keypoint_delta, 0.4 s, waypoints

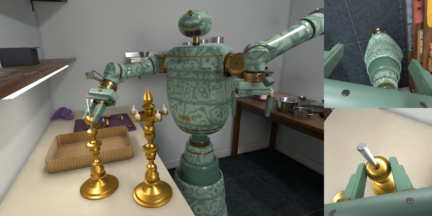R -264 235 679, -37 71 -61, -85 1 52, 39. L 323 239 711, 0 100 1, -99 0 11, 110. Base. Camera 523, -1 28 96, 100 3 0

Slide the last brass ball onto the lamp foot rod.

R500526501467500519533500479 L500500500 B500500500
